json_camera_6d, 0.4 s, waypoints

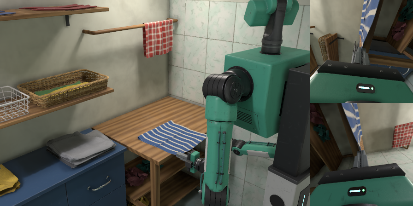R 331 201 1828, -73 -25 64, 0 -93 -37, 2. L 132 286 1637, -73 -24 64, 2 93 37, 2. Base. Camera 894, 0 -92 -38
{"right": {"position": [0.331, 0.201, 1.828], "rotation": [-0.683, 0.270, -0.678, -0.001, -0.929, -0.369], "gripper": 0.002}, "left": {"position": [0.132, 0.286, 1.637], "rotation": [0.679, -0.278, 0.679, 0.016, 0.931, 0.365], "gripper": 0.002}, "base": [0.000, 0.000, 0.000]}

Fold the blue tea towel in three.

{"right": {"position": [0.357, 0.207, 1.804], "rotation": [-0.683, 0.274, -0.677, -0.032, -0.937, -0.347], "gripper": 0.000}, "left": {"position": [0.158, 0.290, 1.612], "rotation": [0.680, -0.281, 0.677, 0.045, 0.938, 0.344], "gripper": 0.000}, "base": [0.000, 0.000, 0.000]}
